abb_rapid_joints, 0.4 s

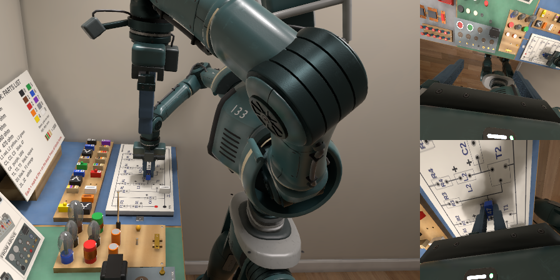R joints 56 77 -89 123 65 -69 141, 311 -324 49, 0 0 -100, -100 0 0, 15. L joints 153 41 -110 107 -39 100 -117, 313 162 502, 0 0 -100, 0 -100 0, 110. Torso joints 502. Base. Camera 299 684 724, -17 -87 -45, -98 13 13
T_ROB_R: MoveAbsJ [56.2,77.0,-88.8,123.2,65.1,-68.5,141.0], vmax, fine, tool0;
T_ROB_R: g_MoveTo 14.6;
T_ROB_L: MoveAbsJ [153.3,40.5,-110.0,107.3,-39.0,99.9,-117.3], vmax, fine, tool0;
T_ROB_L: g_MoveTo 110.0;
Set_torso [502.1];
Set_base [0.0,0.0,0.0];

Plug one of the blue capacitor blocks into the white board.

T_ROB_R: MoveAbsJ [54.5,75.7,-89.4,121.1,63.8,-66.7,140.8], vmax, fine, tool0;
T_ROB_R: g_MoveTo 0.0;
T_ROB_L: MoveAbsJ [153.1,40.0,-110.1,106.8,-39.1,99.9,-117.4], vmax, fine, tool0;
Set_base [-0.1,0.0,0.0];
